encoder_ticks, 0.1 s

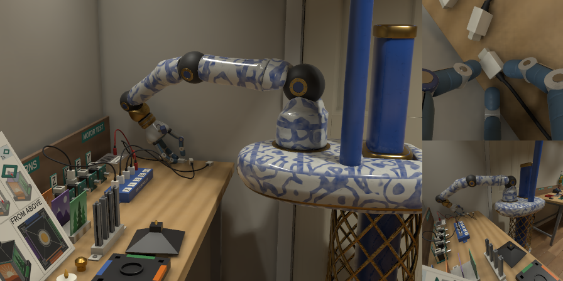R joints 15 79 -23 45 0 89 -35, 485 -280 20, -61 -12 -79, 78 11 -62, 27, tips 0 -22 147, 19 10 146, -19 11 146. Torso joints 584. Base. Camera 66 1374 510, 17 -95 -25, -98 -18 0
2219,2950,1789,2557,2053,3060,1652,27,0,-22,147,19,10,146,-19,11,146,584,0,0,2048

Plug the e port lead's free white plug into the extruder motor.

2222,2961,1791,2548,2054,3057,1654,28,0,-22,147,20,11,146,-19,11,147,584,0,0,2048
